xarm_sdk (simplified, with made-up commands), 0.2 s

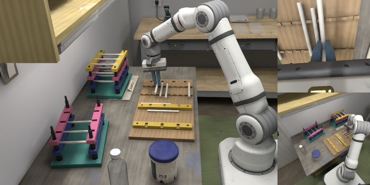R 445 -388 57, -10 0 -99, 99 -1 -10, 8. Base. Camera 307 855 706, 16 -86 -49, -99 -15 -6
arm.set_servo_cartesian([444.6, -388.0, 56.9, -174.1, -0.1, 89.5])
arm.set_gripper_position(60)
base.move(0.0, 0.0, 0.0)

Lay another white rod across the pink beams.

arm.set_servo_cartesian([428.1, -348.3, 68.3, -174.3, 0.1, 85.0])
arm.set_gripper_position(0)
base.move(-0.1, 0.0, 0.0)
